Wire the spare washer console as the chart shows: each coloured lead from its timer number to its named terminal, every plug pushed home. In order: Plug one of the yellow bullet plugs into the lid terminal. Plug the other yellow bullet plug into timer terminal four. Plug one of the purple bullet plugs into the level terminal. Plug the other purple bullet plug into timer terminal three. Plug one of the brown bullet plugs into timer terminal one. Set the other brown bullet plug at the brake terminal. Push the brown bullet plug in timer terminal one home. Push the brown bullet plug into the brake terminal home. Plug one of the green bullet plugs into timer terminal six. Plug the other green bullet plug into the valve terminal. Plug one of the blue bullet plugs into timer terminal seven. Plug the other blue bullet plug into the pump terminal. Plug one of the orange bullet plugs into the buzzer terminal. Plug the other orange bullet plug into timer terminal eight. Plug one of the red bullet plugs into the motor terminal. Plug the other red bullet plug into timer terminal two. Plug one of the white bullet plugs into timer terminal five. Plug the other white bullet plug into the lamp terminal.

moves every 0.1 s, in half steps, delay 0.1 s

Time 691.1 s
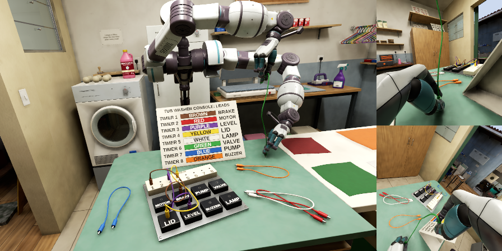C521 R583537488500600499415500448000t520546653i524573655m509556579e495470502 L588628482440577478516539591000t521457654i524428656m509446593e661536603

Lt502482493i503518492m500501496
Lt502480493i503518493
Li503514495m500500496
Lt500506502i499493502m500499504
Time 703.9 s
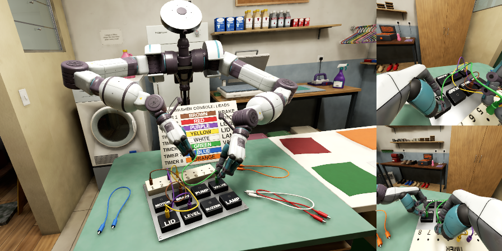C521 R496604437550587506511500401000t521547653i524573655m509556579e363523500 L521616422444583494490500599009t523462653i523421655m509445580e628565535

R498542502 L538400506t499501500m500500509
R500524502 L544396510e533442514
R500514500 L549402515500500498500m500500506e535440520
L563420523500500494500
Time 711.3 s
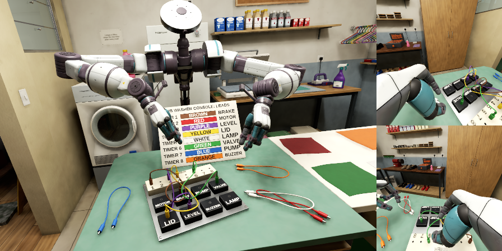C521 R483582437552585505511499401026t521526654i522591656m509554593e351511512 L547592432450586495489500599014t522466653i523418655m509446592e645547550

Rt500469497i500528496
Rt500481496
Ri500508498
hold
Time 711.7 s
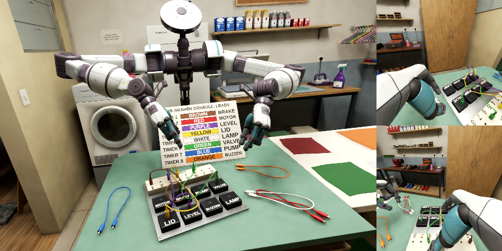C521 R483582437552585505512499401080t521490653i521627653m509554593e351511512 L547592432450586495489500599014t522466653i523418655m509446592e645547550

hold
R492500496500506502500t500505501i500499500
R485500487500512504500t500510501i500496501
R477500481500520506500t500512501i500493502
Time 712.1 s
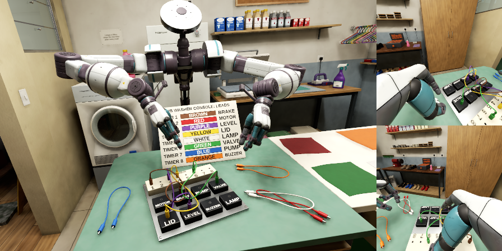C521 R483582437552585505510499400083t521488652i521629653m509554593e351511512 L547592432450586495489500599014t522466653i523418655m509446592e645547550

R469500472501528510500t500511501i500491502
R462498466501536512500t500511500i500490501
R458498460501540514500t500511500i500490500e519488483
R454500457501542516500t500510499i500490500e525482477
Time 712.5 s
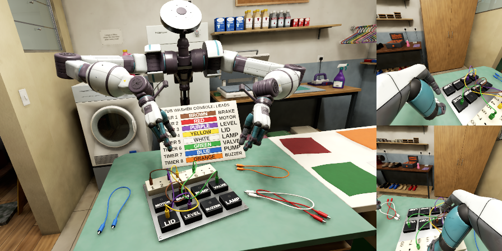C521 R476582431547588495490500401063t521502653i522618655m509554593e351511511 L547592432450586495489500599014t522466653i523418655m509446592e645547550

R452498453503546516500t501510494i500490500e529480474
R450500453505548516500t502511486i500489495
R453498451507546516500t502511482i500490490
R451504451509546517500i502491486
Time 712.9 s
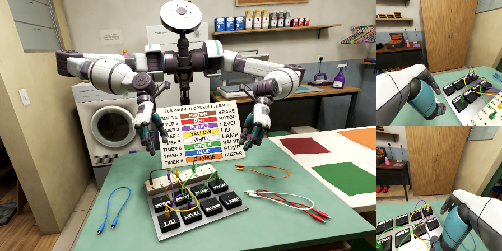C521 R465582421534593485458500409041t523517647i522604654m509554593e357508506 L547592432450586494489500599014t522466653i523418655m509446592e645547550

R451506449509546515500t501506493i503492485e552484461
R451508449509548515500t500506498i502491490
R451508449511548515500t500503499i500500501
R451514449511546513500t501505499i500498503m500500498
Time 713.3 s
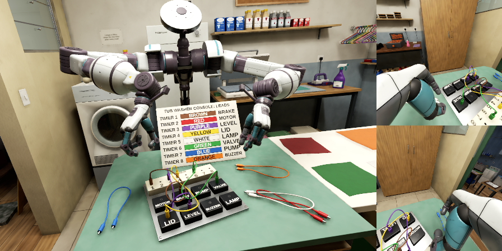C521 R453584410520596482430501429025t524527634i524591636m509554593e366506499 L547592432450586495489500599014t522466653i523418655m509446592e645547550

R451518447511546511500t500497500i500498499m499500500e560502461
R449526447513546511500t500500501i501498496e564508459
R451534447516546509500t499500500m500500501e566518460
R453548451514544507500t500502500i500498499e564534461
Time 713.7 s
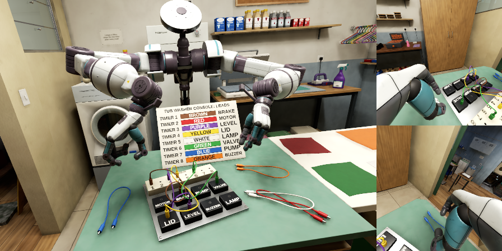C521 R441587399507599487410501457024t524527633i525589636m508554592e378507491 L547592432450586494489500599014t522466653i523418655m509446592e645547550

R457552452512542507500t501502499i501494499m500500499e566536465
R460564460512536505500t501500500i500499500m500500501e564544469
R468574466510530503500t500499500i500501500e560552473
R475582475506522502500t499500500i500501500m500500501e549554481
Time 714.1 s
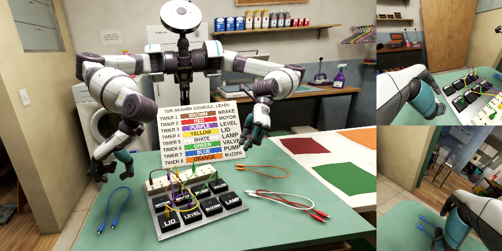C521 R430601389501600497401501489020t525529633i525587635m508554593e394518482 L547592432450587495489500599014t522466653i523418655m509446592e645547550

R485586483504514502500e541554486
R492578492e528546492
R498568498e518538497
R500554500e512530499
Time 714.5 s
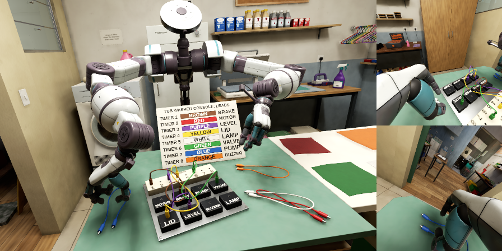C521 R427617386501600501400501498020t524530633i525587635m508554593e400526480 L547592431450586495489500599014t522466653i523418655m509446592e645547550

R500544502e510524499
R500534500
R500524500
R500516502
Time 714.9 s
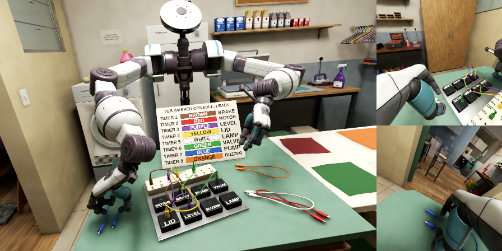C521 R427627385500600500400500498020t524530633i525587635m508554593e403533480 L547592432450586495489500599014t522466653i523418655m509446592e645547550

R500510500
hold
hold
hold
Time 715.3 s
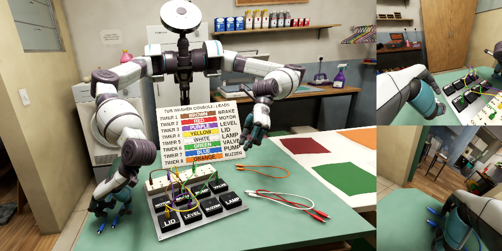C521 R427629385500600500400500498020t524530633i525587635m508554593e403533480 L547592432450586495489500599014t522466653i523418655m509446592e645547550

Rt500501500i500498500
R500504500t500505500i500495500
R502510498
R502512498i500496500
R502512496500498500500
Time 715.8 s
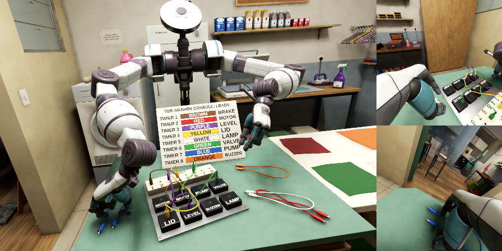C521 R427630385500600500400500498015t524533633i526583635m508554593e404534480 L547592432450586495489500599014t522466653i523418655m509446592e645547550

R502512498t500501500
R502512500t500498500i500499500
R500510500t501502499i501495499m500500498
R498510500t500501500i500499500m500501500
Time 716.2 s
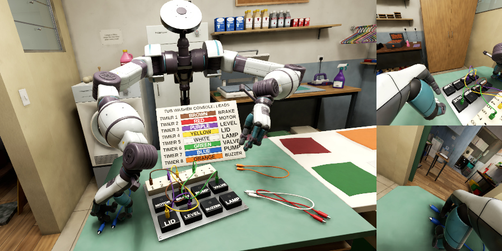C521 R428633385500600500400500497012t524535633i526581635m508554593e405536480 L547592432450586495489500599014t522466653i523418655m509446592e645547550

R498512500t500503499i500498499m500500499
R500512500t500500501i500502501m500500501
R500512500
R500512500
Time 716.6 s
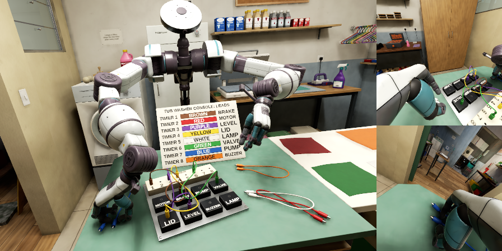C521 R428635385500600500400500497010t524536633i526579634m508554592e405537480 L547592432450586495489500599014t522466653i523418655m509446592e645547550

R500500500i499503501
hold
Ri499502501
hold
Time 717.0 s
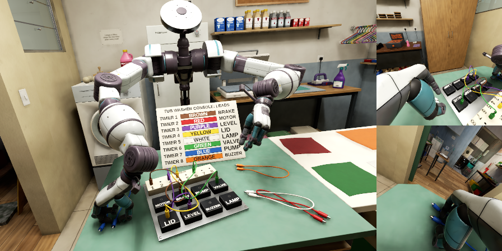C521 R428635385500600500400500497011t524536633i526580635m508554593e405537480 L547592432450586495489500599014t522466653i523418655m509446592e645547550

hold
hold
hold
R498502494
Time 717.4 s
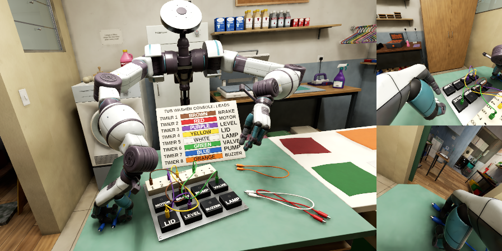C521 R428635385500600500400500497011t524536634i526581635m508554593e405537480 L547592432450586495489500599014t522466653i523418655m509446592e645547550

R499502488i500502502
R501502486500502500500
R501502486
R501504490i499501501
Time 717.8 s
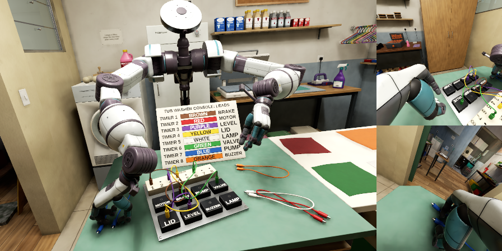C521 R428635383500600500400500498012t524535634i526581636m508554593e407538479 L547592432450586495489500599014t522466653i523418655m509446592e645547550

hold
hold
hold
Rt500503500i501496500
Rt500505500i501494500
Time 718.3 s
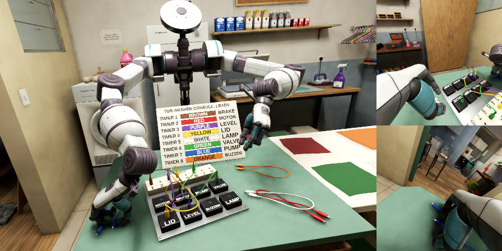C521 R428635382500600500400500498012t524535634i526581636m508554593e409539479 L547592432450586495489500599014t522466653i523418655m509446592e645547550

hold
R502502500i501495500
Ri501495500
Rt500502500i501495500
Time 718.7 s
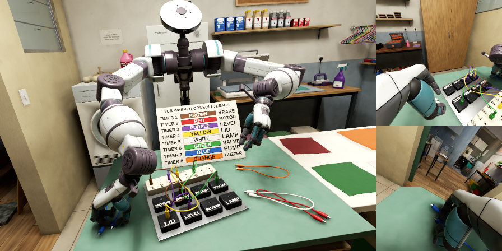C521 R428635382500600500400500498003t524540634i527574636m508554593e409539479 L547592432450586495489500599014t522466653i523418655m509446592e645547550

Rt500503500i500495500
Rt500501500i500498500
Rt500502499i500498499m500500499
Rt500505498i500495498m500500496
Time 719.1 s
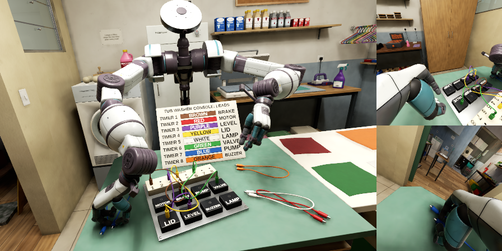C521 R428635382500600500400500498001t524541634i527571636m508554593e409539479 L547592432450586495489500599014t522466653i523418655m509446592e645547550

hold
R500502500m500500496
Rt501505498i501495498m500500496
Rm500500496
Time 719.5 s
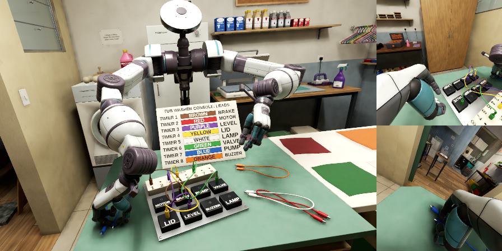C521 R428635382500600500400500498000t524542634i527570636m509554588e409539479 L547592432450586495489500599014t522466653i523418655m509446592e645547550

Rm500500496
L498500500
Rm500500496 L492498500500502500500
L482496499500504502500e497494490
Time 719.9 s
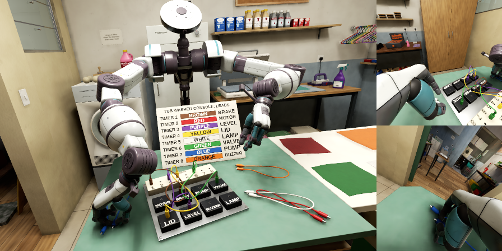C521 R428635382500600500400500498000t524542633i527569636m509554584e409539479 L547592432450586495489500599014t522466653i523418655m509446592e645547550

Rm500500496 L468492496500506502500e493490484
L456490498500508504500e489488475
Rm500501498 L444486497498510504500e486484469
L434486500500512504500e482480463
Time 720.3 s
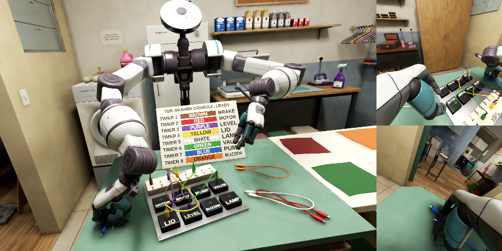C521 R428635382500600500400500498000t524542633i527569635m509555579e409539479 L538590432448585497495500600014t522466653i523418655m509446592e643545545

L424478500500514506500e478472459
L418480504500516506500e476468455
L416480505498518504500e475462453
L413478509498518504500e471458450
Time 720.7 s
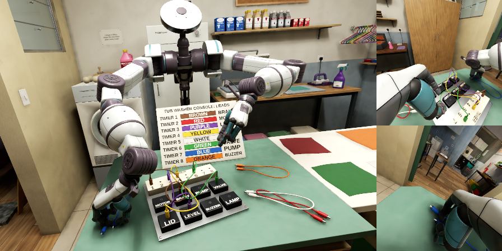C521 R428635382500600500400500498000t524542633i527569635m509555579e409539479 L522586432445583502505501600014t522466653i523418655m509446592e639540538

L411474511500518504500e467450450
L413478513500518502500e465444450
L419478514500516502500e463440452
L425482518500516500500e462436456
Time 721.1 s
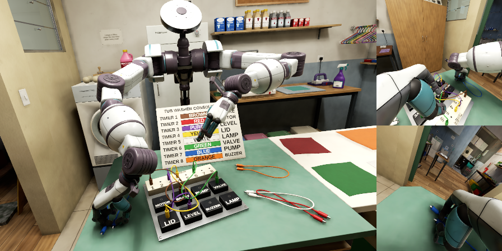C521 R428635382500600500400500498000t524542633i527569635m509555579e409539479 L504581435444582509518502598014t522466653i523418655m509446592e632529527

L431482518500516500500e460432460
L437484517500514498500e460430464
L447486515500512496500e460430468
L455488514500512496500e461430474
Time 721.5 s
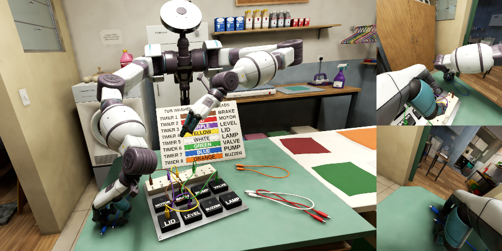C521 R428635382500600500400500498000t524542633i527569635m509555579e409539479 L489578440446583515529502596014t522466653i523418655m509446592e623515518

L463490512500510496500e461432478
L472492508498508496500e463436482
L478494507498506494500e467442486
L484494505500504494500e470448490
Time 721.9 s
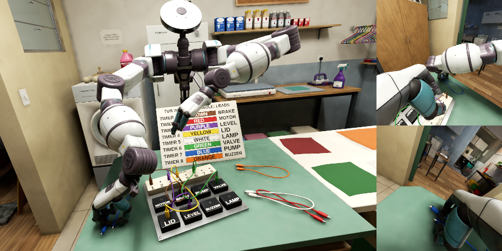C521 R428635382500600500400500498000t524542633i527569635m509555579e409539479 L482576442450585518536501593014t522466653i523418655m509446592e615500513

L488494503500504496500e474452495
L492496502500502496500e478458497
L496496502e482470497
L498500502500502498500e492482500
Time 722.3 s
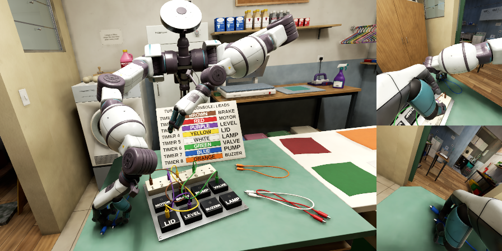C521 R428635382500600500400500498000t524542633i527569635m509555579e409539479 L480575443453586519537500593014t522466653i523418655m509446592e609490512

hold
L498498498
hold
hold
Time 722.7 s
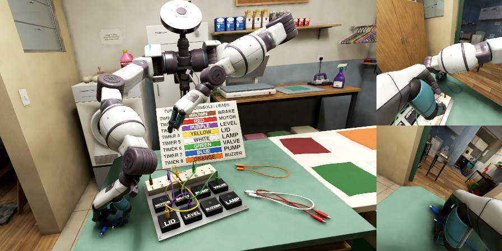C521 R428635382500600500400500498000t524542633i527569635m509555579e409539479 L480575443454586519538500592014t522466653i523418655m509446592e608488511

hold
R500498500t501507497i501494497 Lt500502500i500498500
R500494502500498500500t501508497i501493497 L500500500498498498500
R500486504500494500500
R498474506498492500500 L498500502500500500500
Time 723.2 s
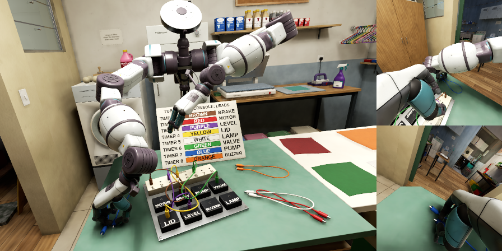C521 R428634382500600500400500497000t524543633i527569636m509555579e408538479 L480575443454587518537500593017t521468653i523416655m509446593e608487511

R499458510496490500500
R499442512496484498500
R499418516494476498500e431436518
R499396520492472498500e420422526 L500500500
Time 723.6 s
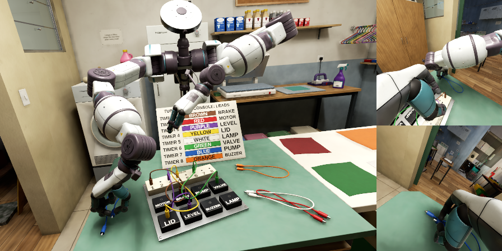C521 R428624384500600497401500486000t523543633i527569636m509555579e399532481 L480575443454587519538500593017t521468653i523416655m509446593e607487511

R499384522492468498500e418422534
R497384522494466496500e420432540
R497380518492464496500e421436546
R497382518492464494500e425440548
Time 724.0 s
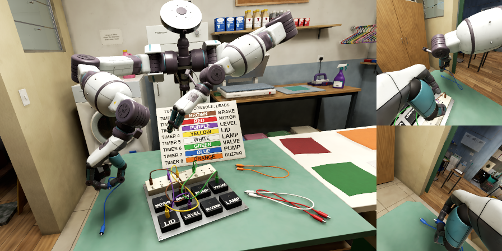C521 R427598388503599490407500463000t523543633i527569636m509555579e382516488 L480575443454587519538500593017t521468653i523416655m509446593e607487511

R497384518494464494500e429448550
R497382518494464494500e435454551
R497378516492466492500e439458553
R497380516492466492500e443464553
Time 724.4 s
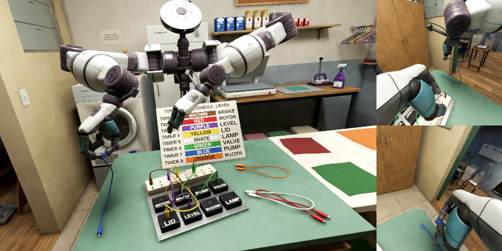C521 R427573392510599486421500439000t523543633i527569636m509555579e367504499 L480575443454587519538500593017t521468653i523416655m509446593e607487511

R497382518494464492500e447468553
R497382518494462492500e451474551
R497382520495462490500e453480552
R497386526495460488500e455484552
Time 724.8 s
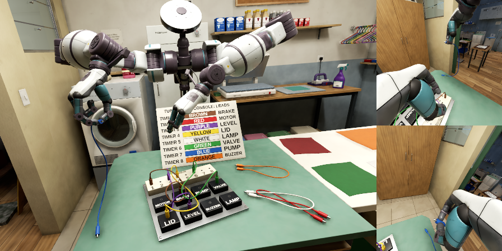C521 R427547396519597485440500420000t523543633i527569636m509555579e355496510 L480575443454587519538500593017t521468653i523416655m509446593e607487511

R496384532495458488500
R498388542495454486500
R499398556497448484500
R500408568499444482500
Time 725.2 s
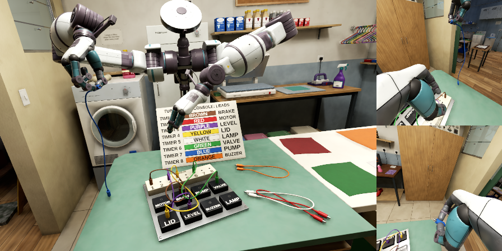C521 R428523405531594490469500405000t523543633i527569636m509555579e346494521 L480575443454587519538500593017t521468653i523416655m509446593e607487511

R503430584499442482500e455514556
R507454599501442482500e457522558 L498500500
R508478609503444482500e461532554 L488504499
R510494613505444482500e463536552 L472508496
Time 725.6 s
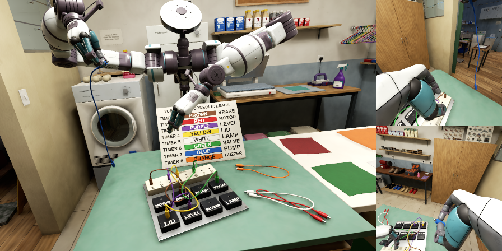C521 R430509428543590507516499401000t523543633i527569636m509555579e334500536 L479575443454587519538500593017t521468653i523416655m509446593e607487511

R510512613507446482500e472536545 L444518493
R510526609511448483500e474536541 L420530490
R507544595511454485500e480532535 L411546487
R506562574509462488500 L414564489
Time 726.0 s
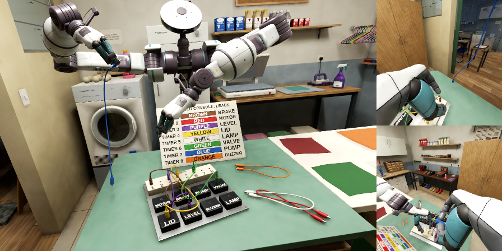C521 R432514453546585527551499414000t523543633i527569636m509555579e328507546 L464582442454587519538499593017t521468653i523416655m509446593e594491502

R506562544506476492500 L440574491
R505556516 L468582494e477574475
R504538502 L490564497e491560485
R502520500 L500540498e500540494
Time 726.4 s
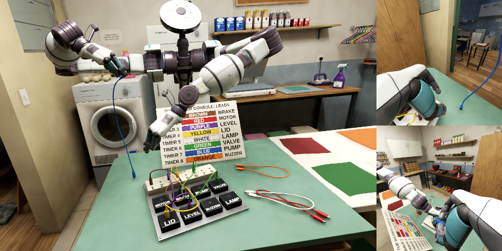C521 R433525459546583533559500420000t523543633i527569636m509555579e326511549 L455596440454587519538499592017t522468653i523416655m509446593e587501497

R500508502502500500500 L502518500e504522498
L500508502e502510500
Le502504500
R500500498
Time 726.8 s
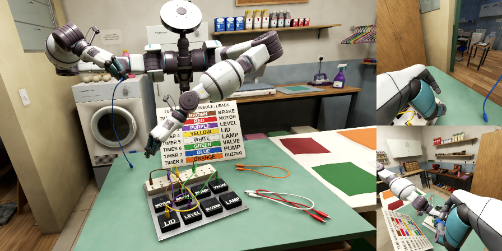C521 R433526459546582534559500420000t523543633i527569636m509555579e326512550 L455599440454587519538500593017t522468653i523416655m509446593e587506496

hold
hold
hold
hold
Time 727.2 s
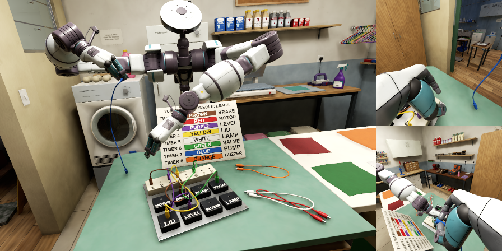C521 R433526459546582534559500420000t523543633i527569636m509555579e326512549 L455599440454587519538500593017t522468653i523416655m509446593e587507496

hold
hold
hold
hold
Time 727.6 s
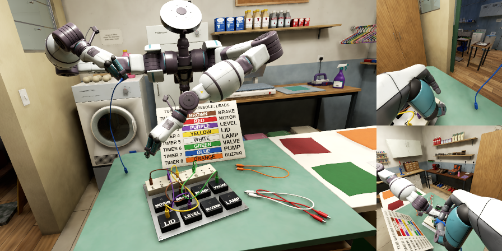C521 R433526459546582534559500420000t523543633i527569636m509555579e326512549 L455599440454587519538500593017t522468653i523416655m509446593e587507496

hold
hold
hold
hold
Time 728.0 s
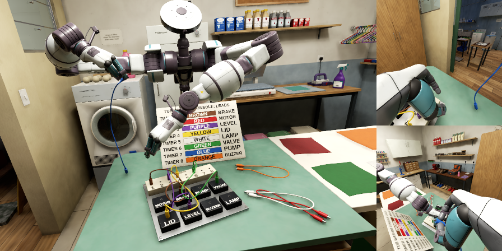C521 R433526459546582534559500420000t523543633i527569636m509555579e326512549 L455599440454587519538500593017t522468653i523416655m509446593e587507496

hold
hold
hold
hold
